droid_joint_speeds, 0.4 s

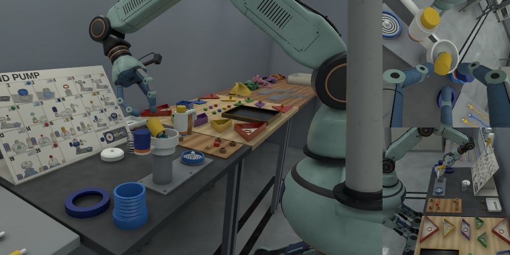R joints -14 36 75 15 99 -95, 386 176 201, -68 13 -72, -16 93 32, 43, tips 0 -30 147, 25 15 147, -25 15 147. Torso joints 213. Base. Camera -79 701 376, 50 -81 -31, -84 -54 4

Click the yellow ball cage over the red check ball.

[0.02, 0.13, -0.09, 0.04, 0.08, -0.11, 0.70, 0.000, 0.000, 0.000, 0.000, 0.000, 0.000, 0.000, 0.000, 0.000, 0.000, 0.000, 0.000, 0.000]
